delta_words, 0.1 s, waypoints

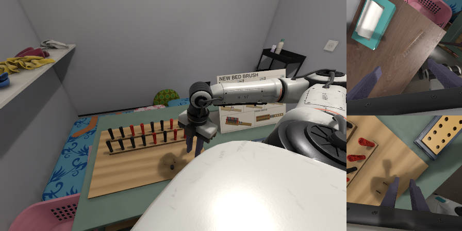R 80 465 360, 1 100 0, 73 -1 -69, 29. L -566 270 -161, 0 100 0, 57 0 82, 128. Base. Head -55 38. Camera 1313, 0 62 79, 100 0 0

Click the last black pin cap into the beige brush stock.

R left 71 down 11 near 18 ccw 3 tipleft 1 L away 1 tipaway 0 B500500500 E502500
